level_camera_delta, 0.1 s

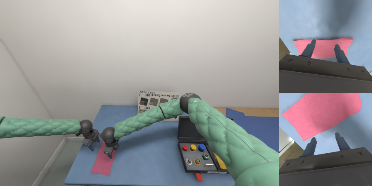R -184 757 381, -3 100 2, 32 -1 95, 60. L -327 757 430, 9 100 -2, 32 -1 95, 60. Base. Camera 837, 0 55 83, 100 0 0

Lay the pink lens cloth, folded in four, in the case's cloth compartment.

R503500510500485502500 L507500489500484502500 B500500500
